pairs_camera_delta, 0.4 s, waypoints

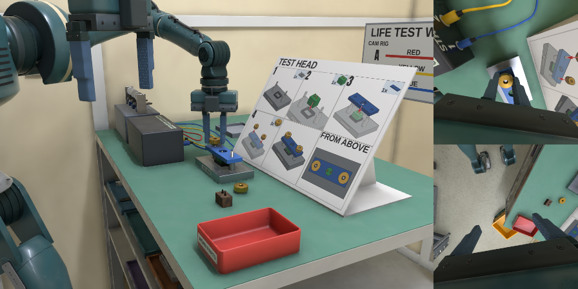R -136 -82 523, 1 96 29, 46 -26 85, 110. L -4 -15 949, 1 96 29, 98 4 -17, 28. Base. Camera 1178, -1 -96 -29

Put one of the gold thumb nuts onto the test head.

R: position x=+0 y=-1 z=+0 | L: position x=-1 y=+2 z=+1 rotation rx=+0.4 ry=+52.3 rz=+15.6 grip=-28
